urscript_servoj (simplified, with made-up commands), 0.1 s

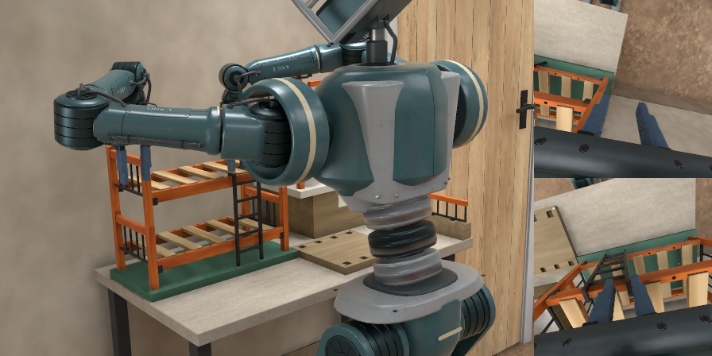R joints 108 10 -106 80 -70 81 66, 482 3 1055, 0 0 -100, 0 100 0, 24. L joints 102 58 -91 103 -82 98 -134, 449 287 1080, 1 1 -100, 0 100 1, 40. Torso joints 434. Base. Camera -863 927 1406, 78 -58 -23, -61 -79 -4
right: servoj([1.8915, 0.1706, -1.8457, 1.3992, -1.2215, 1.4188, 1.1576])
right: rq_move(199)
left: servoj([1.7778, 1.0185, -1.5847, 1.8040, -1.4378, 1.7061, -2.3457])
left: rq_move(163)
set_torso([0.434])
set_base([0.000, 0.000, 0.0000])

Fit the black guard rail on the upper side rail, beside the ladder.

right: servoj([1.9233, 0.2702, -1.8413, 1.4895, -1.2138, 1.4423, 1.1485])
right: rq_move(171)
left: servoj([1.7782, 1.0170, -1.5847, 1.8036, -1.4378, 1.7065, -2.3448])
